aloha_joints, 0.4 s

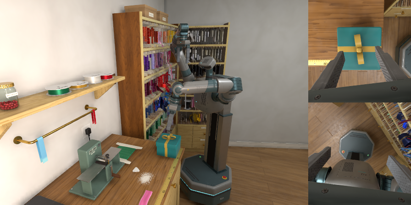R joints 157 10 -96 73 153 -112 73, 349 2 564, 0 0 -100, 0 -100 0, 128. L joints -50 133 51 84 119 -75 -11, 677 377 199, 15 -13 -98, -61 -80 1, 70. Torso joints 664. Camera 1211 1344 727, -38 -87 -32, -91 41 -2
[-0.875, 2.322, 0.896, 1.465, 2.078, -1.310, -0.185, 0.54, 2.733, 0.178, -1.673, 1.277, 2.677, -1.957, 1.274, 1.00, 0.664]

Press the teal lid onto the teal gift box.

[-0.848, 2.337, 0.904, 1.433, 2.100, -1.355, -0.199, 0.54, 2.731, 0.177, -1.673, 1.276, 2.676, -1.956, 1.274, 1.00, 0.664]
